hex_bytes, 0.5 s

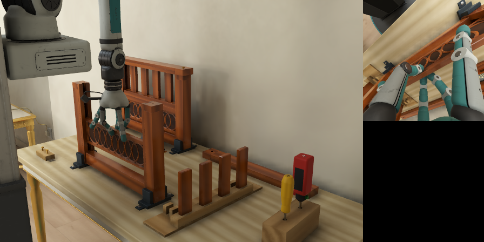R -235 461 1368, -1 100 -2, 74 2 68, 7, tips 0 -12 146, 98 -32 141, 7 9 145, -7 9 146, -98 -32 141. Base. Camera 650, 0 30 95, 100 1 0

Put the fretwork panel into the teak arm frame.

8097FF7FA800800800F2180067592E7F78078128749418E77999418E780A807812800800800
